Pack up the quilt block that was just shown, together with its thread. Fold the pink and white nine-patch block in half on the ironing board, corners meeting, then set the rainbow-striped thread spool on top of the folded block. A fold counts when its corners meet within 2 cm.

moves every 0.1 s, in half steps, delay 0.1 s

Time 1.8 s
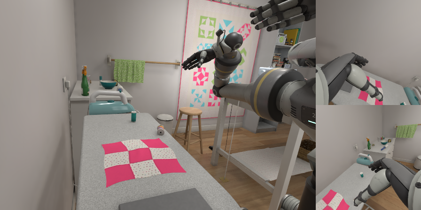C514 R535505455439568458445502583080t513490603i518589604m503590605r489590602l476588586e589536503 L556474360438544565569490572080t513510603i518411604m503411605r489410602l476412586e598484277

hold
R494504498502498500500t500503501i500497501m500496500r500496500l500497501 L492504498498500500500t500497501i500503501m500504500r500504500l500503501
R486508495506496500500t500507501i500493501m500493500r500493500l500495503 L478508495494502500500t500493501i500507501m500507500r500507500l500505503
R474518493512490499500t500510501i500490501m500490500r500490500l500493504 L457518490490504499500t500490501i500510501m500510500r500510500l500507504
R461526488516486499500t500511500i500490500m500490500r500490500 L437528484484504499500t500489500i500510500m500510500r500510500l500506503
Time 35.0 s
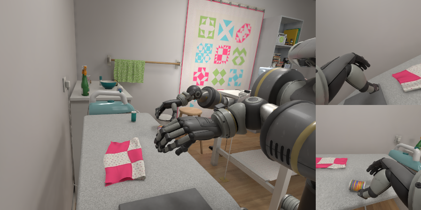C514 R509569448475578443403482518052t512507604i518572605m503572605r489572602l477575592e614560499 L510548345442581509577551538052t513493605i517429606m503428605r489428603l477426592e584532276

R488546469498494500500
R491536477500496500500
R493526486
R496516492
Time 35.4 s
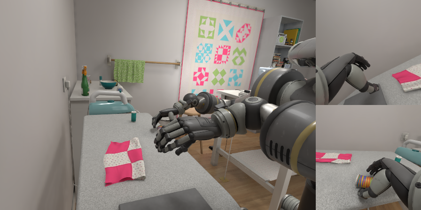C514 R507577443477578442403482515052t512507604i518572605m503572605r489572602l477575592e611560499 L510548345442581509577551538052t513493605i517429606m503428605r489428603l477426592e584532276

R498508496
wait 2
R500500500
hold
Rt500502500i500499500m500498500r500498500l500498500
Rt500506500i500495500m500495500r500495500l500494500
Rt500509500i500492500m500492500r500492500l500491500
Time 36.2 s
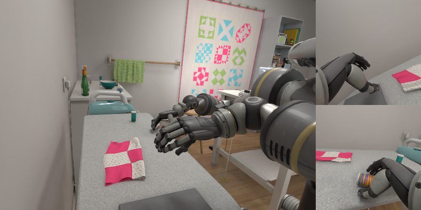C514 R507578442477578442403482515051t512508604i518571605m503571605r489571602l477573592e610561499 L510548345442581509577551538052t513493605i517429606m503428605r489428603l477426592e584532276

Rt500511500i500490500m500490500r500490500l500490500
Rt500511500i500489500m500489500r500489500l500490500
Rt500510500i500489500m500489500r500489500l500490500
Rt500501500i500497500m500499500r500495500l500495500
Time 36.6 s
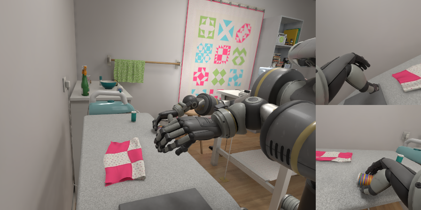C514 R507578442477578442403482515029t513518605i518560606m503559606r489559603l477560592e610561499 L510548345442581509577551538052t513493605i517429606m503428605r489428603l477426592e584532276

Rt500507498i500497499m500500499r500499499l500497500
Rt501517496i500494498m500499499r500498499
Rt501522493i499490497m500496498
Rt501520494r500498500
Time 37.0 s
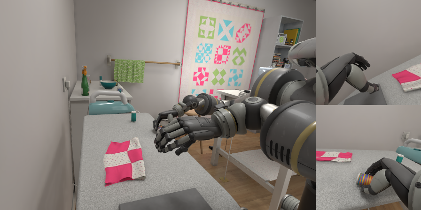C514 R507578442477578442403482515027t513519604i518559606m503559605r489557602l476556592e610561499 L510548345442581509577551538052t513493605i517429606m503428605r489428603l477426592e584532276

Rt501521494i499487497m501493498l500498500
Ri500486496m501492498r501497499
hold
Rt500520494
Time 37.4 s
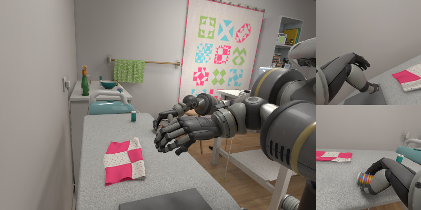C514 R507578442477578442403482515026t513520604i517559606m503559605r489557602l476554592e610561499 L510548345442581509577551538052t513493605i517429606m503428605r489428603l477426592e584532276

R500498500
R498486498
R496468492
R487446477
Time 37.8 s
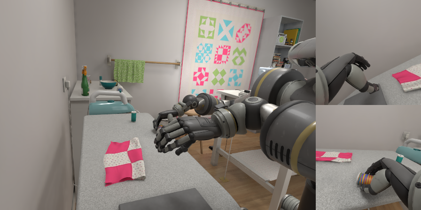C514 R507576442477578442403482515026t513520604i518558605m504558605r490556602l476554592e609560499 L510548345442581509577551538052t513493605i517429606m503428605r489428603l477426592e584532276

R478432461
R465442440
R454462419
R449478409
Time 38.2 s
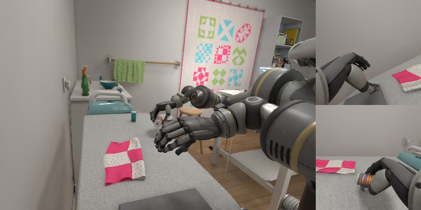C514 R501564432477578442403482515026t513519604i518558605m504558605r490556602l476554592e592551500 L510548345442581509577551538052t513493605i517429606m503428605r489428603l477426592e584532276

R447488407498500502500
R451492417498502502500
R456494427e402332456 Le500502500
R456494423500500500500e408364431
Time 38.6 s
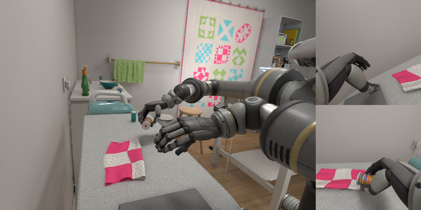C514 R491561414476578441403482515026t513519604i518558605m504558605r490556602l476554592e574528498 L510548345442581509577551538052t513493605i517429606m503428605r489428603l477426592e584532276

R453500407e403404414 Le500500498
R449508407
R457528413
R466548434t501521494i499488497m500494499r500499500
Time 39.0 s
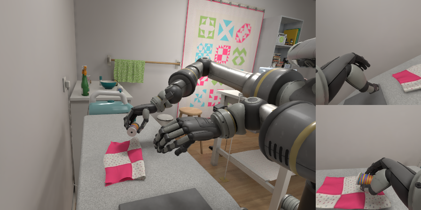C514 R481562396477578442403482515026t513519604i518558605m504558605r490556602l476554592e554506481 L509548345442581509577551538052t513493605i517429606m503428605r489428603l477426592e584532276

R474562457
R485554479
R494536492
R498524496
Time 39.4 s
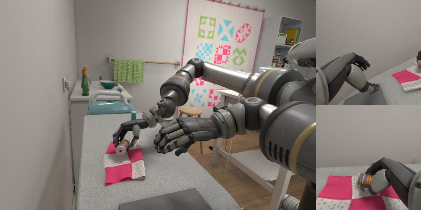C514 R475573386477578442403482515026t513520604i517558605m503558606r490557602l476554592e543509469 L509549345442581509577551538052t513493605i517429606m503428605r489428603l477426592e584532276

R498518498
R498510500
hold
Re502508504
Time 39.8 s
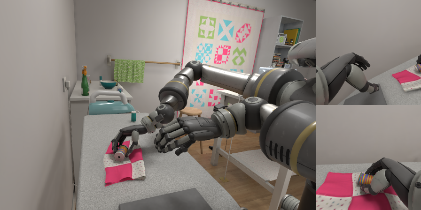C514 R474577385477578441403482515026t513520604i517558605m503558606r490557602l476554592e542511468 L510548345442581509577551538052t513493605i517429606m503428605r489428603l477426592e584532276

hold
hold
hold
R500502500t500511498i500494499m500497499
Rt500501500i500499500m500499500r500499500
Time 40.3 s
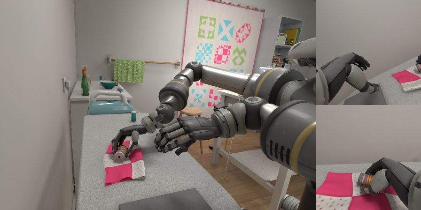C514 R475577385477578442403482515026t513520604i517558605m503558606r490557602l476554592e542512469 L510548345442581509577551538052t513493605i517429606m503428605r489428603l477426592e584532276

R500502500t500499500i500501500m500501500r500501500l500501500
hold
R502494500i500501500m500501500r500502500l500502500
R502486502t500500499i500501500m500502500r500502500l500502500
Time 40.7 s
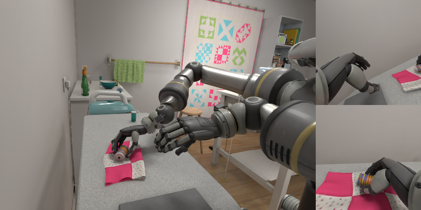C514 R475577385477578442403482515030t513517605i517560606m503560606r490558602l476555592e542512469 L510548345442581509577551538052t513493605i517429606m503428605r489428603l477426592e584532276

R502470506t500495500i500505500m500505500r500505500l500505500
R505454510t500492500i500508500m500507500r500509500l500511500
R519434517t500492500i500508499m500508499r500510500l500513500
R537424524i500505500l501510500
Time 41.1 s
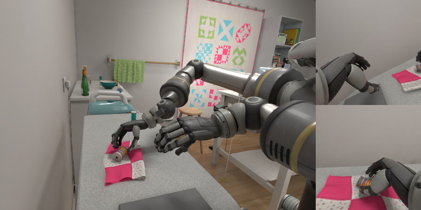C514 R475571386476578441403482515039t513513604i517565606m503564606r489563603l476561592e544509471 L510548345442581509577551538052t513493605i517429606m503428605r489428603l477426592e584532276

R556426535t500498500m500503500
R570436540l500503500
R572446540e564522570
R566454536l500501500
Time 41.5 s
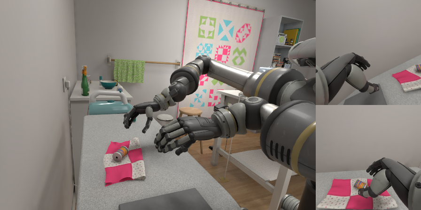C514 R486556393476577441403482515049t512509604i517570606m503570605r489570602l477571592e556505482 L510548345442581509577551538052t513493605i517429606m503428605r489428603l477426592e584532276

R551468527
R533480516
R516490507
hold
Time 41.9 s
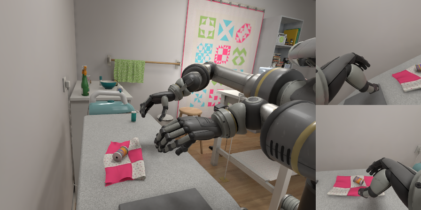C514 R498548399476578441403482515049t512509604i517570606m503570605r489570602l477572592e567512493 L510548345442581509577551538052t513493605i517429606m503428605r489428603l477426592e584532276

hold
R498500500
hold
hold
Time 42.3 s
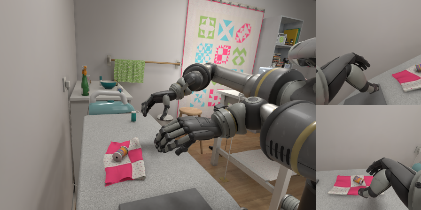C514 R498548399476578441403482515049t512509604i517570606m503570605r489570602l477572592e567512493 L510548345442581509577551538052t513493605i517429606m503428605r489428603l477426592e584532276

hold
hold
hold
hold
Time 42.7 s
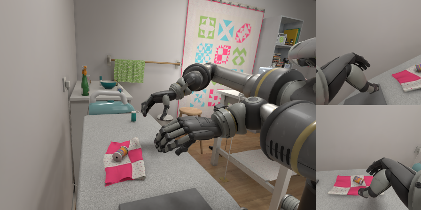C514 R498548399476578441403482515049t512509604i517570606m503570605r489570602l477572592e567512493 L510548345442581509577551538052t513493605i517429606m503428605r489428603l477426592e584532276

done
